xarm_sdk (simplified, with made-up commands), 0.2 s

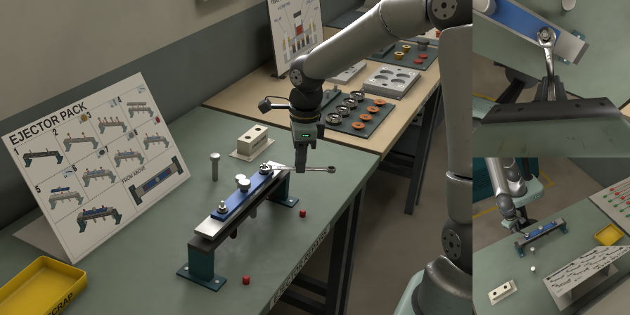R 446 -176 139, 0 0 -100, 51 -86 0, 13. Camera 11 841 795, 44 -74 -50, -86 -52 1
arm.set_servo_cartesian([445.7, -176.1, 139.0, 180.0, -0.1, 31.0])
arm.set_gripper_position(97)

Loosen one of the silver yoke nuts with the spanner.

arm.set_servo_cartesian([444.9, -175.3, 139.0, 180.0, 0.4, 30.6])
arm.set_gripper_position(0)
